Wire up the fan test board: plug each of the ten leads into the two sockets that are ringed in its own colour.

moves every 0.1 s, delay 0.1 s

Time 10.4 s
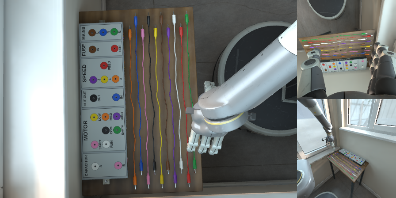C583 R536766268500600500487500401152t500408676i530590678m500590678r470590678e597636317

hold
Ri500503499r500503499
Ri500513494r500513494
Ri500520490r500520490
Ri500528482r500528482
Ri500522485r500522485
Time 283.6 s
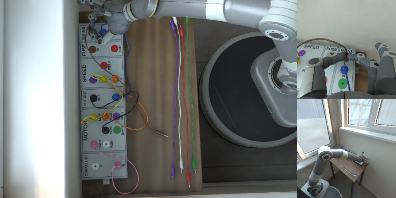C583 R446825351420560490488502599004t500485659i530594676m500512661r470594676e582734329

R500501499
R501502499501500500500
R501503500
R500503500
R500504500
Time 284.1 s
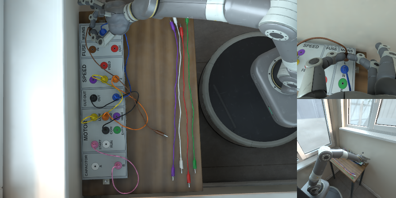C583 R447826351420560490488501599004t500485659i530594676m500512661r470594676e582734329

R500503500
R500503500
R500503500
R500504500t500511493i500501500m500484491r500501500
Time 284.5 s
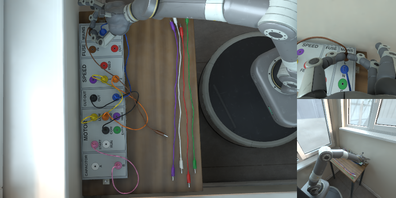C583 R447827351420560490488501599004t500485659i530594676m500512661r470594676e581735329

R500504500t500512492m500481489
R500505500t500514490m500479486
R500504500t500516489m500476484
Rt500518488m500474482
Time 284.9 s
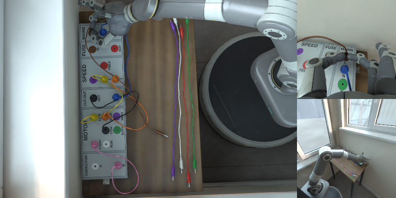C583 R447828351420560490488501599004t500485659i530595676m500512661r470595676e581735329

Rt500519486m500471479
hold
hold
R500500500
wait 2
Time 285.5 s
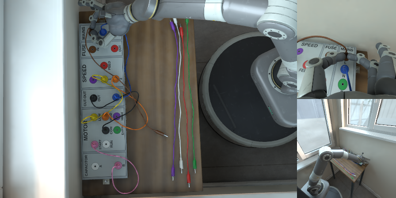C583 R447828351420560490488501599004t500485659i530595676m500512661r470595676e581735329

hold
Rt500512492m500481489
Rt500502499m500496499
Rt500499500m500501500
Rt500497500m500503500
Rt500496500m500504500
Rt500496500i500504498m500505500r500504498
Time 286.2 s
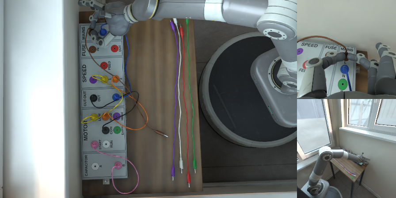C583 R447828351420560490488501599005t500484659i530595676m500513661r470595676e581735329

Ri500516491r500516491
Rt500499499i500520489m500501499r500520489
R499500500502500499500t500500499i500520488r500520488
R497500500507500495500i500515489r500515489
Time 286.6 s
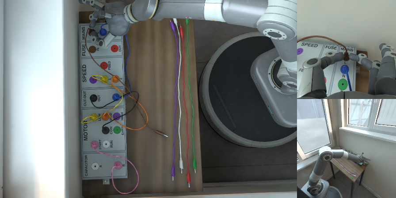C583 R446828351420560490488501599013t500481659i530608670m500517661r470607670e581735329

R496499499510501492500r500510492
R495497499511501491500
R495496500510501492500i500505496
R497497501506501495500r500503497
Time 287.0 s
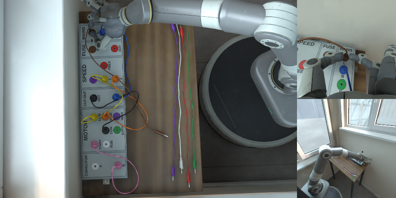C583 R445828351428569500488488599012t500481658i530620662m500516660r470623659e577735319

Ri500505496
R501500501501500500500
Ri500501499r500503497
Ri500501499r500504496
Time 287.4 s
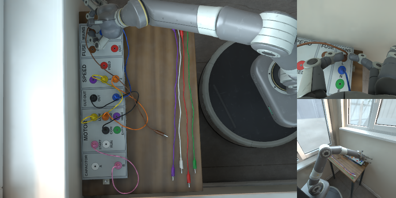C583 R445827351430571503488484598012t500481658i530624658m500516660r470621660e577736318

Rt500505500m500495500r500503497
R499500500
Rt500505500m500495500
Rt500499500m500498500
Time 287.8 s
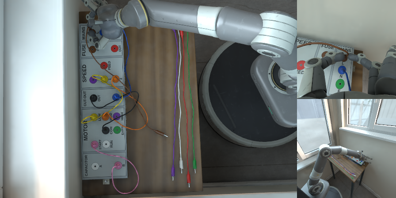C583 R444827351430571503488484598006t500484658i530623658m500513660r470621660e577736318

R500500501t500506496i500500499m500490494r500503498
Rt500514491i500497502m500478485r500499500
Rt500522485i500494505m500468475r500495504
Ri500493505m500467474r500492506
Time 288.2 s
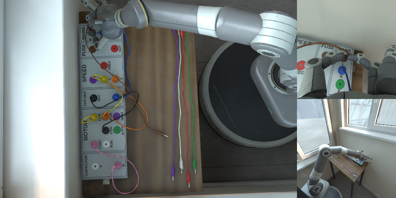C583 R444827351430571503488484598005t500484658i530618663m500512660r470620661e577736318

Rt500523484i500494504r500492506
R500501501i500496503m500467474r500492506
R500502501i500499500r500492505
R500504501i500502499r500492505
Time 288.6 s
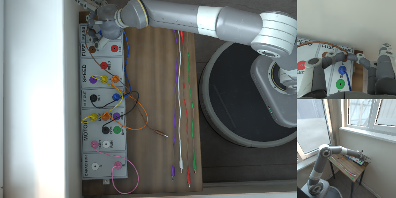C583 R444827351430571503488484598005t500484659i530607671m500512660r470612667e577736318

R499506501r500492505
R499508501i500496502r500492505
R500510501t500523484i500498501m500466473r500493504
R500511502i500498501
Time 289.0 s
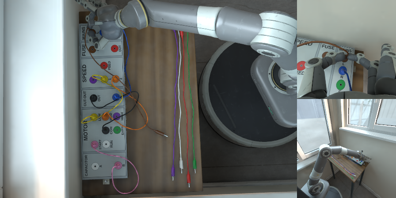C583 R444828350429571503489485598004t500484658i530606671m500512661r470602673e576736318

R499512502i500496502
R500512502
R500514502r500498501
Ri500496502
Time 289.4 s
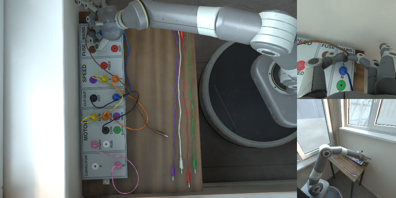C583 R444829350429570503489484598004t500484658i530602673m500512661r470599675e576736319

hold
R499514502
Ri500497501
R499512502
R499506502
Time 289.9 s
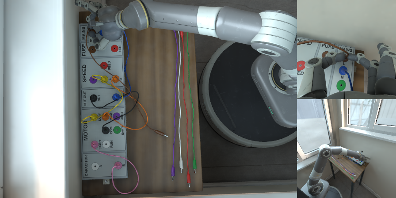C583 R444829350429570503489484598004t500484658i530598675m500512661r470597676e576736319

R500501503t500522485i500499500m500467474r500500499
R500500503t500515491i500509495m500477484r500509495
Rt500503497i500517490m500494495r500521487
Rt500496500i500526483m500505499r500524485
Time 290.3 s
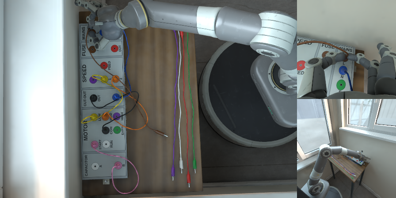C583 R444829350430571503488485598004t500484658i530601673m500512661r470601673e576736318

Ri500519487m500507499r500519486
Rt500496500i500512490
Ri500505496
Rm500501501
